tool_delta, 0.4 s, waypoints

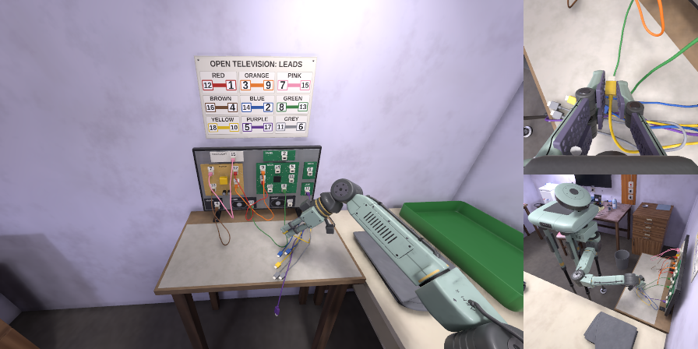R 98 467 478, -61 77 18, 44 14 89, 13. Base. Head -3 27. Camera 564, 0 45 89, 100 0 0

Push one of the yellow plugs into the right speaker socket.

R498561493449516559487
